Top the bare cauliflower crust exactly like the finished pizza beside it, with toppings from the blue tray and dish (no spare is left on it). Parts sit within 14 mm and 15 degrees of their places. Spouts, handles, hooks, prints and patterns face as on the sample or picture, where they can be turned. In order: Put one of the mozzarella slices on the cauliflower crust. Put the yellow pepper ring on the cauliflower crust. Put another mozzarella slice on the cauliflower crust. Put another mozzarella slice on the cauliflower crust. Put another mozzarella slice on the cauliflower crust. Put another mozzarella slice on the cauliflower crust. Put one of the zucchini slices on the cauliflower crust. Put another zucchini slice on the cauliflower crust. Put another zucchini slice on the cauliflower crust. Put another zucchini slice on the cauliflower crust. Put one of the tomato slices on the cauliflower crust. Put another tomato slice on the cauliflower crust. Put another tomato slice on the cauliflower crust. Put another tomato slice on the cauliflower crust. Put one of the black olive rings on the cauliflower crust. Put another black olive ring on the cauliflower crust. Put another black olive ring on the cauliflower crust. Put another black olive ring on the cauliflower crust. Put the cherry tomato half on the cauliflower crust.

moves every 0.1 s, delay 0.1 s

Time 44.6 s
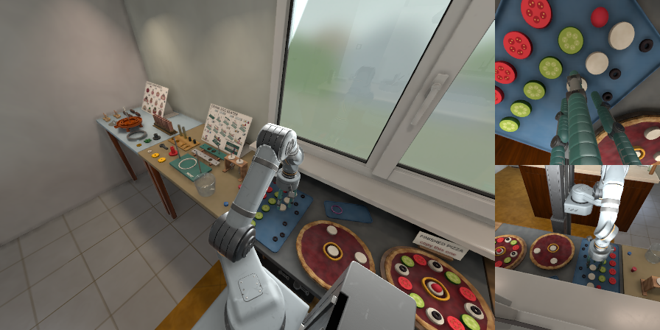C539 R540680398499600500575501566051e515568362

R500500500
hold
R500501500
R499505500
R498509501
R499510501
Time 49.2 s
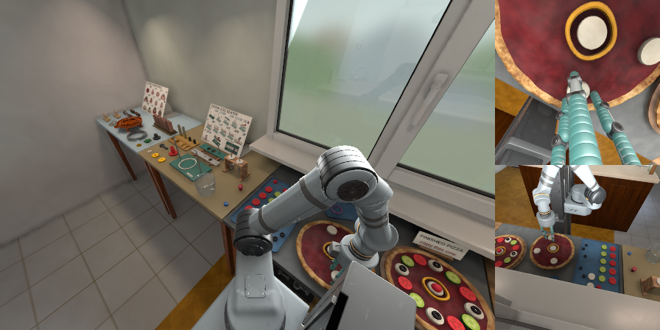C539 R577680316499600500575500567048e543559318

R500494500
R500487502500500500503
R497484511500499500500
R493485523
R489489537500498500500
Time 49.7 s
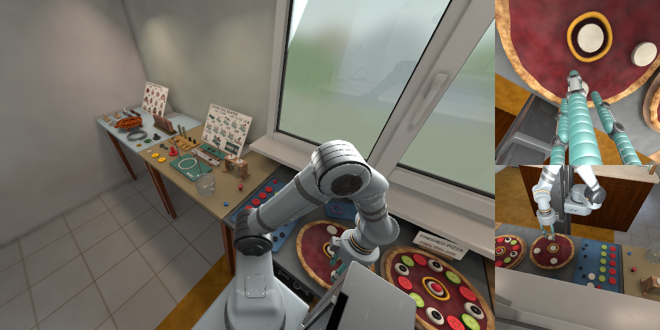C539 R576675319500600500574500567051e539557320

R486494548500498500500
R484497553500497500500
R484499554500497500500
R484500554501496500500
R484500555501496500500
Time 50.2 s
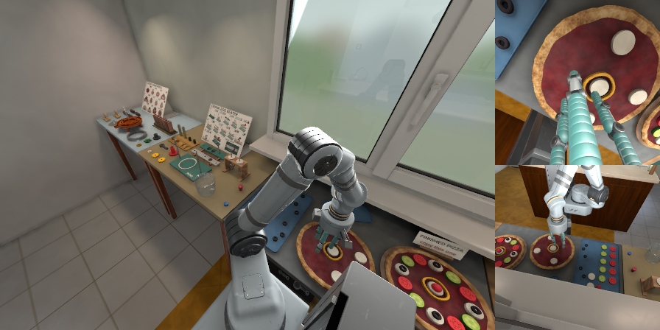C539 R569672345500600499571501571051e531556332

R484500554501496500500
R484500554501495501500
R484500554501495501500
R484500554501496500500
R484501554501496500500
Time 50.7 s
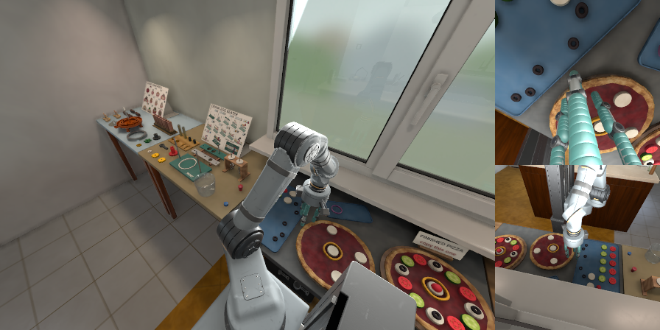C539 R560672374499600499565501576051e526560346

R484502554501496500500
R485504554502497500500
R485506552502497500500
R487511545
R490516535501498500500
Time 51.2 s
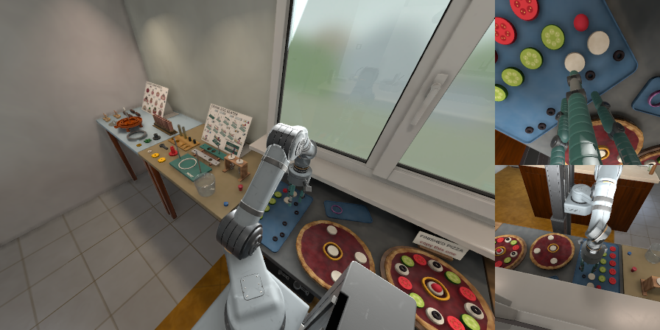C539 R551674402499600499560501580051e522567362

R496517520
R500514508
R501508501
hold
R501500499
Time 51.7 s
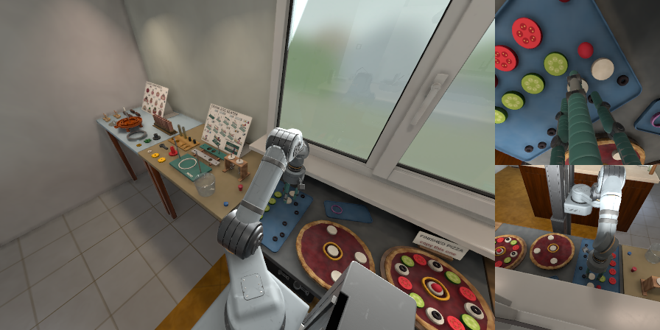C539 R548681410499600500559501581051e522575369

hold
hold
hold
R500505500500496500497
R500510500500493500500
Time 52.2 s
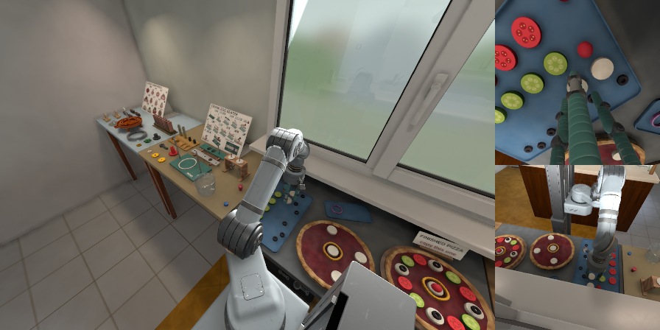C539 R549681410499600500558500581051e523574369

R499511500500495500500
R500507500500498500493
R500504500
hold
R500502500500500500497
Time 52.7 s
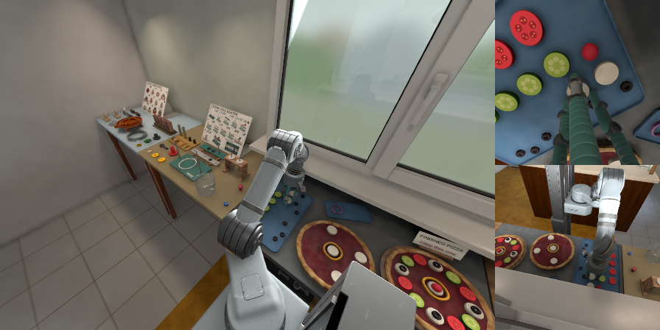C539 R549684410499600500553500585042e523576370

hold
hold
R500495500500500500496
R500487499500500500508
R502478491500502500500
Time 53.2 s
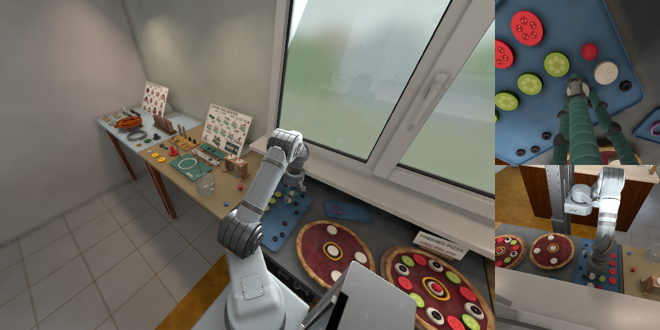C539 R549683410499600500553500585042e523576370

R504473480500505500500
R506477465500509500500
R507485453499511500500
R508492447499514501500
R509497446499516501500
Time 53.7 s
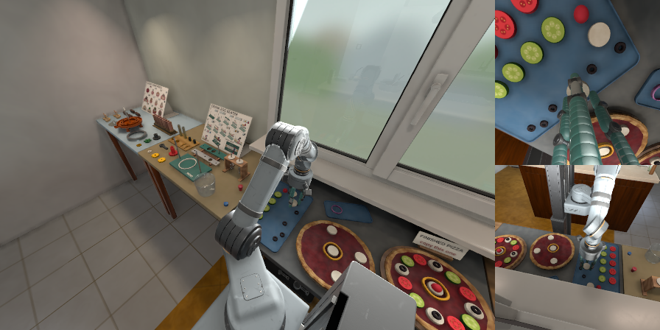C539 R552672393500600501564499576042e521565359

R509500446499517500500
R509501445498517500500
R509501445498517500500
R510502446499517500500
R509503450499515500500
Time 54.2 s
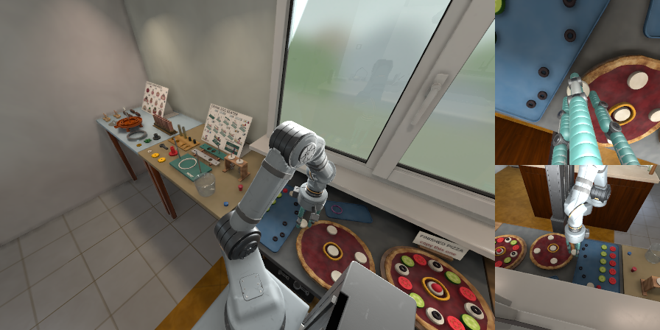C539 R557672364500600501585500553042e522557343

R508505455499512501500
R505508467499508500500
R504511479499505500500
R502512490
R501512497
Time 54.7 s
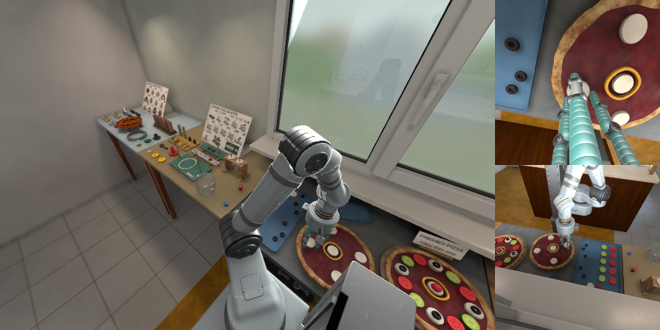C539 R560676346499600501593500537042e526556333

R500508500e501507502
R500504500500500500510
R499502500500500500506
R500502500
hold
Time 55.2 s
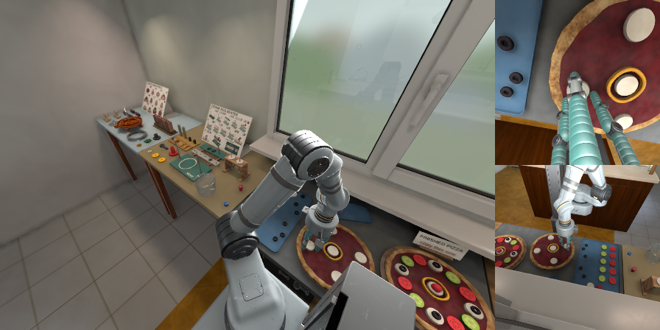C539 R560680346499600500593501537048e528559334

hold
hold
R500494500
R499488501500500500503
R492485504
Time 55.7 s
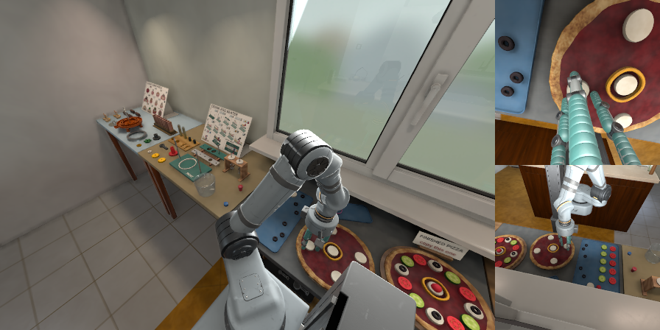C539 R560678346499600500593501537048e527558333

R483486508
R470489514
R460493519
R453496522
R452498523
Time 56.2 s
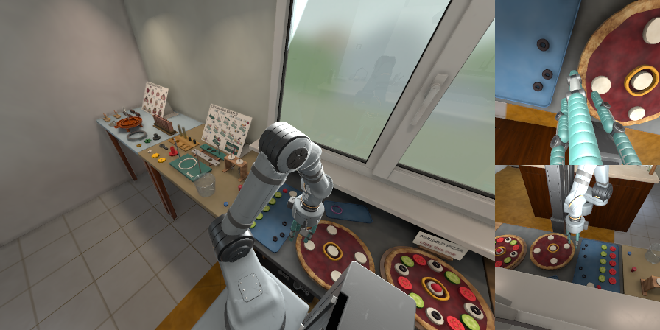C539 R545673352499600500593500537051e515554334

R453499523500500500500
R453500523
R452501522
R453502522
R453504523
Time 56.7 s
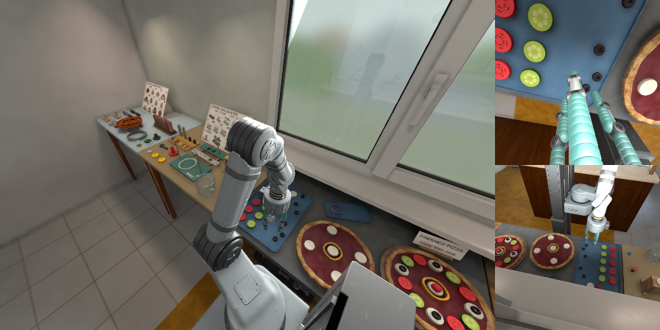C539 R520672364500600500593500537051e498552337

R455507522
R462512518
R472516513
R485516507
R495512503
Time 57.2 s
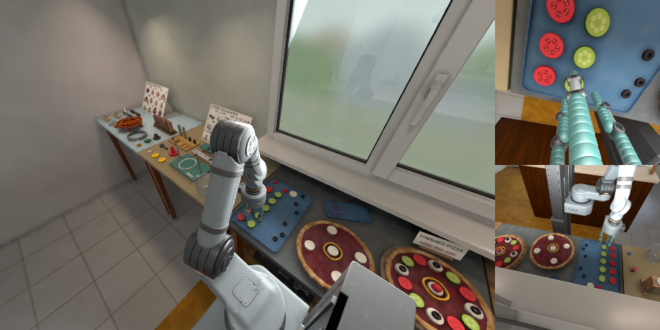C539 R500678374500600500593500537051e487556343

R500507500
hold
hold
hold
R500505500500504500500
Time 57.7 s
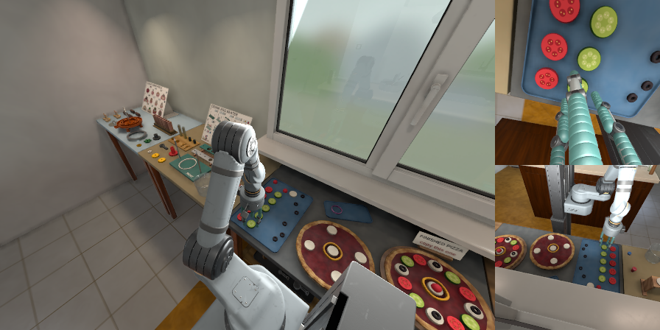C539 R499681374499600500593500537051e487557345

R500509499500507500500
R500509499500505500500
R500507500500502500490
R500504500
R500502501
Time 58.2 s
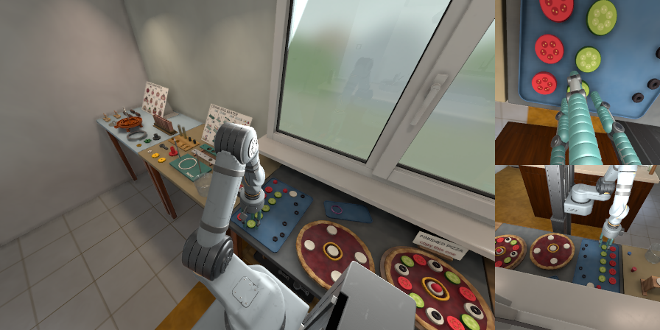C539 R499685373499600500595501531047e488559347

R500501500
R500501500500500500497
hold
hold
R500494500500500500496
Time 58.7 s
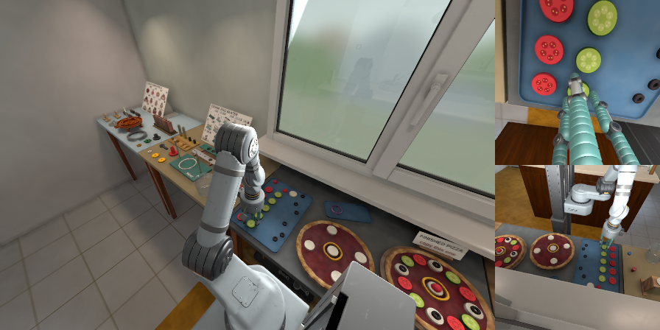C539 R499685374499600500595500531042e488560348

R502486499500500500508
R509477495500499500500
R518474491500498500500
R532478484499496500500
R543485478499495500500
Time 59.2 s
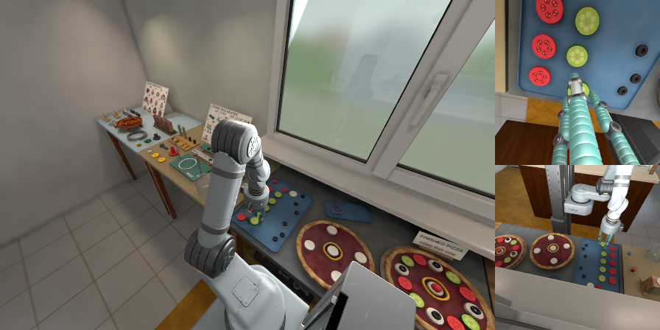C539 R505675371500600501594500533042e488555341

R549493475499493500500
R550498474499492500500
R549500474499491500500
R549500475499490499500
R549501475500489499500
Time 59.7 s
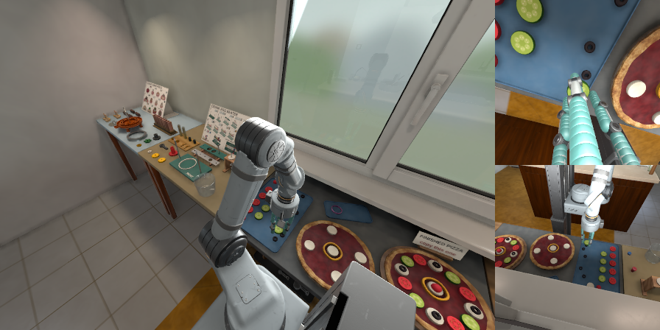C539 R531672358499600500589501546042e502552336

R550501474500488499500
R550500474500488499500
R550500475499488499500
R549501475499488500500
R550501475500489500500
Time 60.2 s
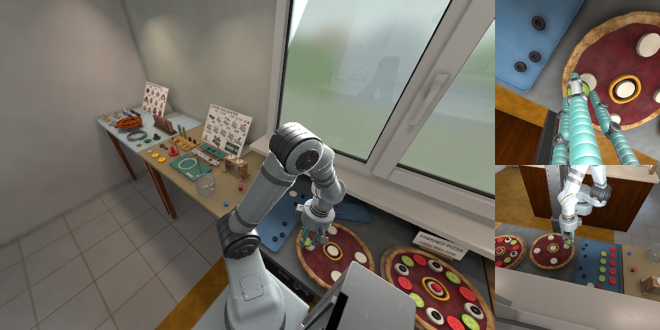C539 R557672344499600500577501564042e521553332

R550500475500489499500
R549500475500490499500
R549501475500491499500
R549502475500492499500
R545504476500493499500
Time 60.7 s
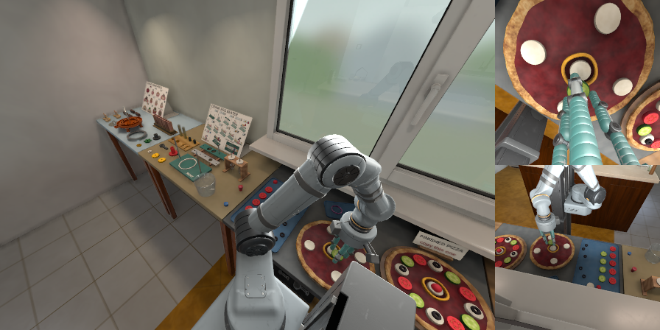C539 R584673331499600500563501577042e541558327

R540505479500494499500
R530508485500496499500
R519511491500498499500
R508512496
R502511499
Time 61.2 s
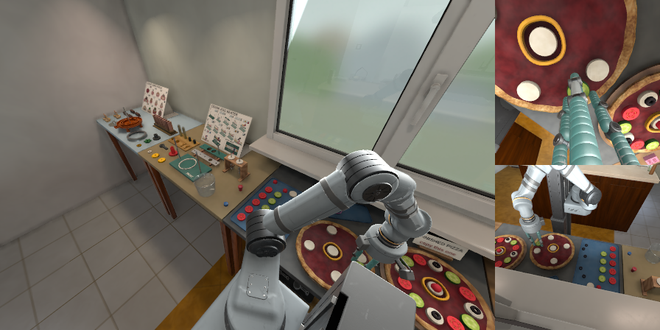C539 R600677323499600500557501582042e557564322

R500508500
R500505500500500500510
R500502500500500500506
hold
hold
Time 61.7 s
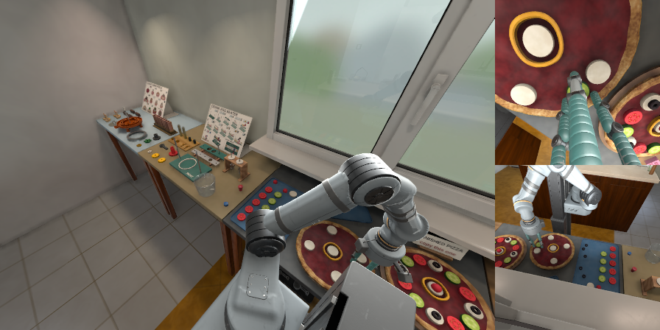C539 R601680322500600500557500582048e559566322

hold
hold
R500494500
R498488501500500500503
R491485507
R480485514
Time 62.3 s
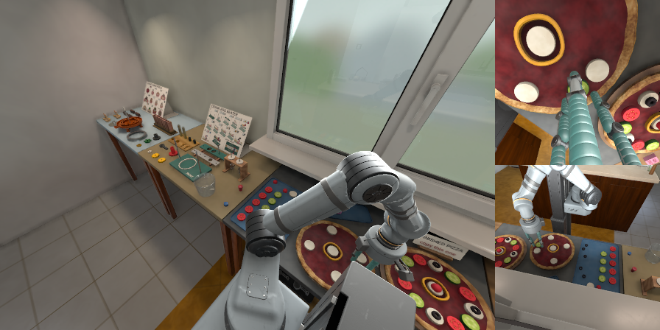C539 R600677323500600500557500582051e557565322

R467489523
R459493529
R454497531
R453499531
R453500532
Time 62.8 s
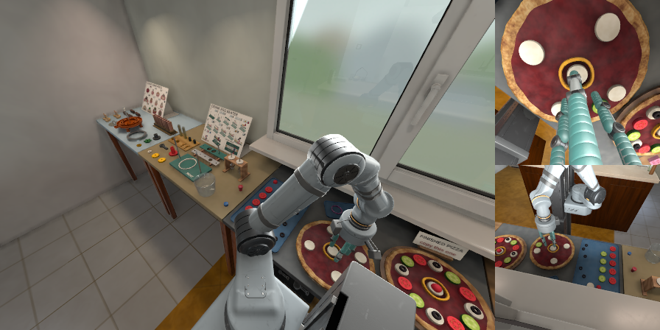C539 R580673336500600500557500582051e541558328

R454499533500501501500
R454499533
R453500532
R453500532
R454500532
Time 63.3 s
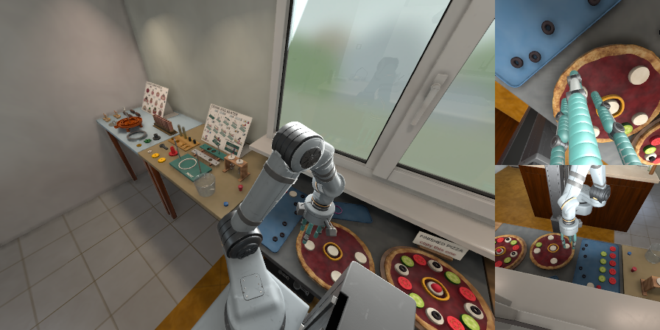C539 R555672353500600500558500582051e523555336

R454500532500501500500
R453500532
R453500532e468503510
R454501532
R453503532
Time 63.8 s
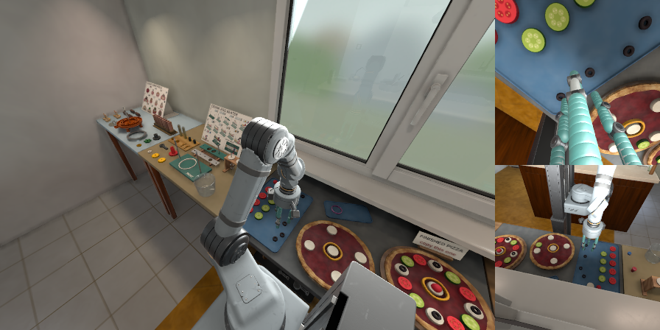C539 R530672371500600499558500581051e505554342

R455506532
R462511527
R470516520
R482516512
R493514505
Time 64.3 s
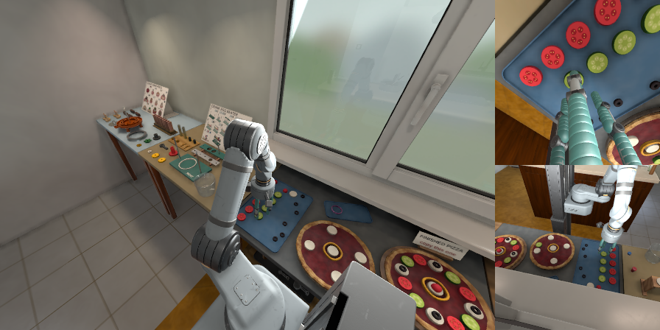C539 R510678384500600499558501581051e494559350

R500508501
R501503499501501501500
hold
R501499500
R501500500
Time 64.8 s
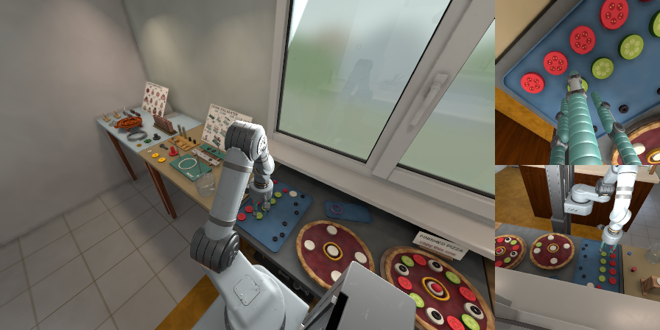C539 R509681385499600500559500581051e494561353

R500505500
R499510500
R499510501
R500507501500500500490
R500504500
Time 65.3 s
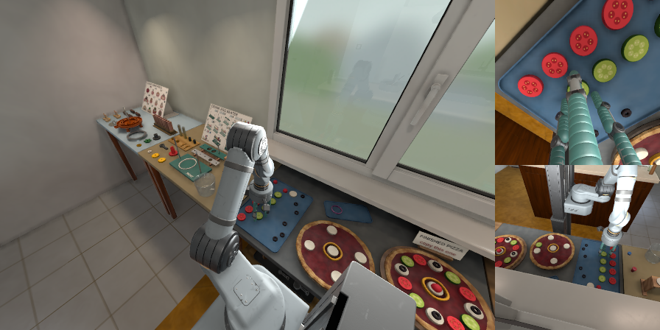C539 R509684385499600500559500581051e495562354

hold
hold
hold
R500494500
R501487500
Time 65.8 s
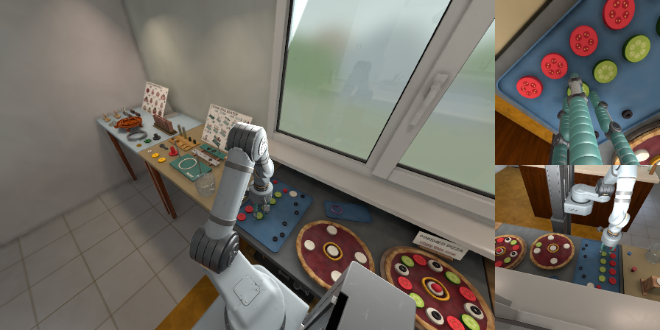C539 R509685385499600500559500581042e495563355

R508478498
R517474495500501500500
R532478490500503500500
R543485486499504500500
R550492485499506500500
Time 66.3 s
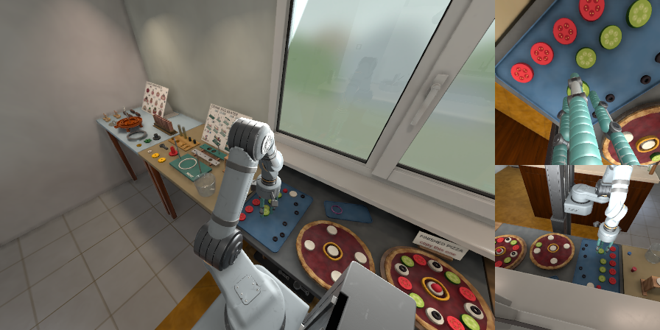C539 R519674382500600501561500579042e497557349

R552497485500507500500
R551500484500507500500
R551500484500507500500
R551500484500508499500
R551501484500509499500
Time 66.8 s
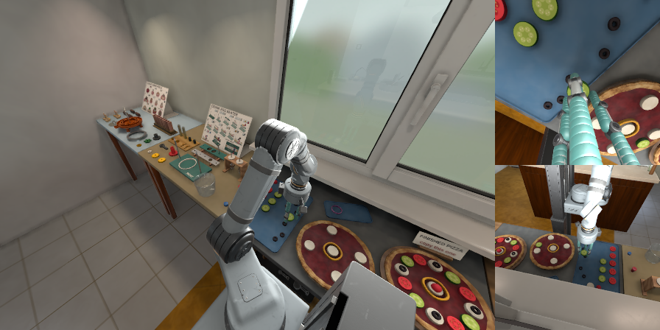C539 R546672374499600501571500571042e514557346

R551501484499509499500
R551500484499508500500
R551500485500508500500
R551501484500508499500
R550501484500507499500
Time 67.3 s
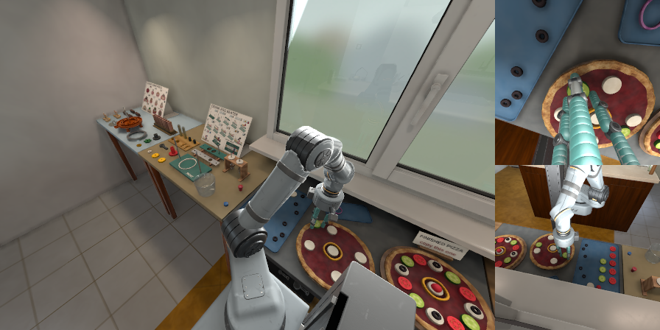C539 R573672365499600500581501558042e533561344

R550502485500506499500
R546504486500505499500
R540506488501504499500
R529508491501503499500
R518511494
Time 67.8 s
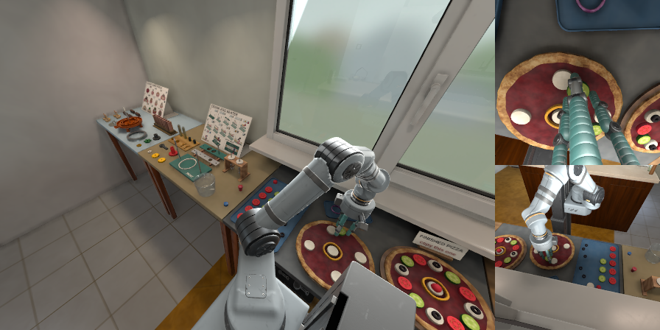C539 R597674358499600500586501550042e551568341

R508512498
R502511500500500500500
R500507500
R500504500500500500506
R499502500
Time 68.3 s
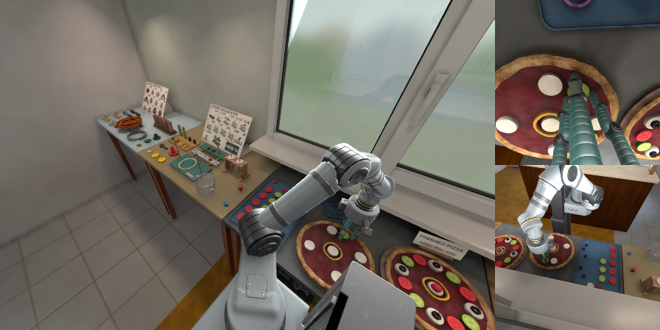C539 R601680357499600500587501550042e557572340

R499501500
hold
hold
hold
R500495500
R499489501500500500503
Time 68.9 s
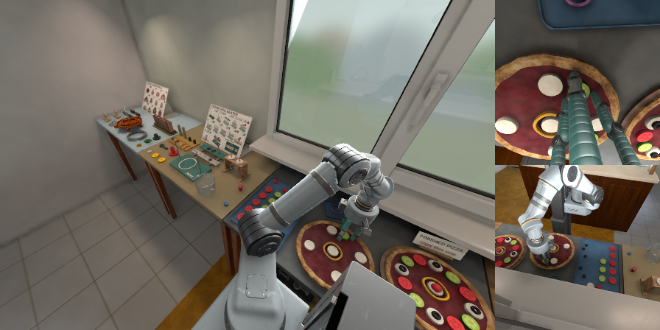C539 R600680357499600500587501550048e557572341

R492485504
R482486509
R469489515
R459492520
R453496523
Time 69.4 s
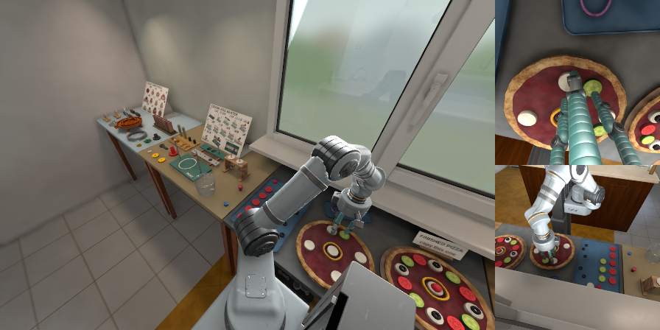C539 R591673362499600500587500550051e549567342

R452498523
R452499523e464496510
R452499524500500500500
R452500523
R452500523
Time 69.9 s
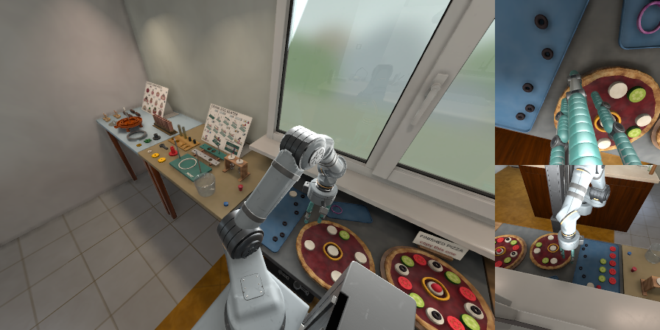C539 R565672374500600500587500550051e530562347

R453500523
R452500524
R452500524
R452501523
R452504523
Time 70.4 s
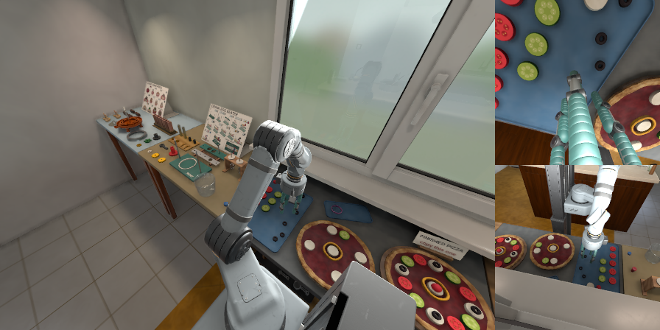C539 R539672386500600500587500550051e513561351

R454507522
R461512519
R471516514
R485516508
R495512503
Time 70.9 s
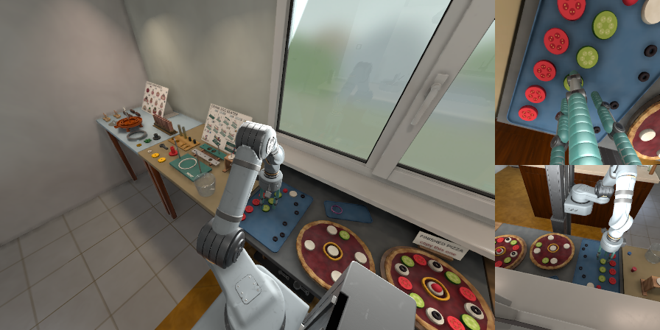C539 R519678396500600500587500550051e500564358

R500506500
R500502500
hold
R500500500
R501501500
R500505500
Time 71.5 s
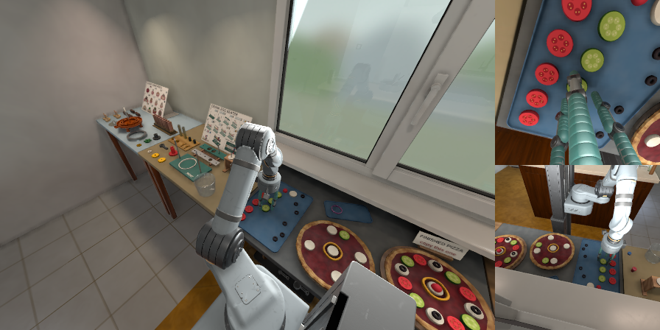C539 R518681396499600500587500550051e500565359

R499509501
R499510501
R500508500500500500490
R500504500
hold
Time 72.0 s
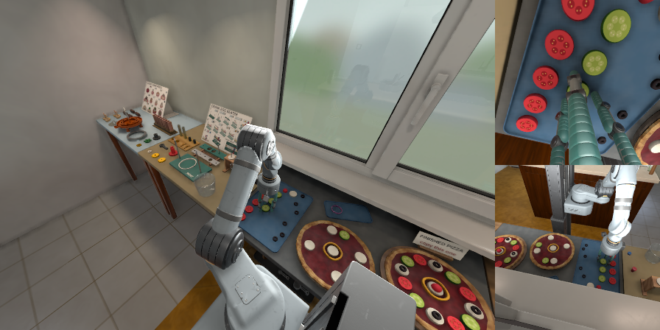C539 R518685397499600500587500549049e501568361

hold
R500501500500499500497
hold
hold
R500500500500500500496
